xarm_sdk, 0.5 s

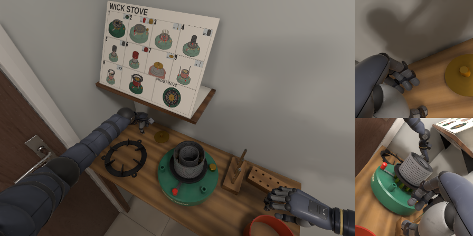R 331 -247 203, 16 39 -91, 36 83 42, 24, tips 15 28 124, 21 67 125, 4 67 125, -12 68 122, -28 70 109. L 679 290 78, 0 0 -100, -100 4 0, 34, tips 15 -22 124, 21 -71 125, 4 -71 125, -12 -72 122, -28 -74 109. Base. Camera 130 14 771, 68 12 -72, 18 -98 0
right.set_servo_cartesian([330.8, -246.5, 202.9, 155.1, -0.3, 157.0])
right.set_gripper_position(216)
right.move_thumb(15.1, 27.5, 124.1)
right.move_index(20.6, 66.8, 125.2)
right.move_middle(4.0, 67.1, 125.0)
right.move_ring(-12.4, 67.8, 121.6)
right.move_little(-27.8, 70.3, 108.9)
left.set_servo_cartesian([678.9, 290.2, 77.8, -179.9, -0.3, -92.2])
left.set_gripper_position(301)
left.move_thumb(15.1, -22.3, 124.3)
left.move_index(20.8, -71.4, 125.4)
left.move_middle(4.2, -71.3, 124.9)
left.move_ring(-12.4, -72.0, 121.9)
left.move_little(-27.6, -74.0, 109.3)
base.move(0.0, 0.0, 0.0)

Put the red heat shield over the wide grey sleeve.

right.set_servo_cartesian([271.2, -331.3, 138.8, 148.9, -0.2, 157.3])
right.set_gripper_position(230)
right.move_thumb(15.2, 26.8, 124.2)
right.move_index(20.6, 66.4, 125.4)
right.move_middle(4.2, 67.8, 124.9)
right.move_ring(-12.5, 67.8, 121.6)
right.move_little(-27.7, 70.1, 108.9)
left.set_servo_cartesian([678.5, 290.3, 78.1, -179.8, -0.2, -92.2])
left.set_gripper_position(302)
left.move_thumb(14.5, -22.4, 123.9)
left.move_index(20.7, -70.8, 125.4)
left.move_middle(4.2, -71.4, 124.8)
left.move_ring(-12.4, -71.9, 121.9)
left.move_little(-27.5, -74.3, 109.3)
base.move(-0.1, -0.1, 0.0)
